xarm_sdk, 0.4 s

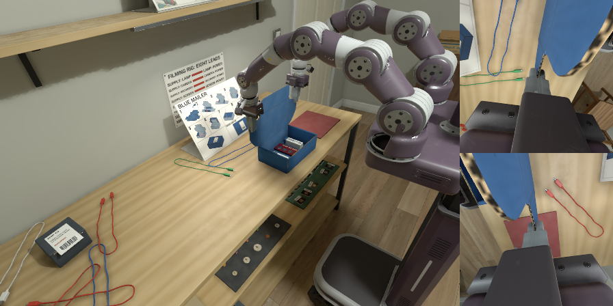R 560 -155 204, 2 9 -100, 100 -2 1, 2. L 571 174 201, 2 -8 -100, -100 1 -2, 2. Base. Camera -17 899 751, 58 -57 -58, -74 -66 -9
right.set_servo_cartesian([560.4, -155.1, 203.6, 179.2, -5.0, 88.8])
right.set_gripper_position(19)
left.set_servo_cartesian([570.7, 174.2, 201.2, -178.8, -4.6, -90.6])
left.set_gripper_position(19)
base.move(0.0, 0.0, 0.0)

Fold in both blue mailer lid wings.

right.set_servo_cartesian([555.7, -151.8, 203.7, 179.2, -5.3, 84.8])
right.set_gripper_position(0)
left.set_servo_cartesian([566.7, 171.5, 200.2, -178.8, -5.1, -86.8])
left.set_gripper_position(0)
base.move(0.0, -0.1, 0.0)
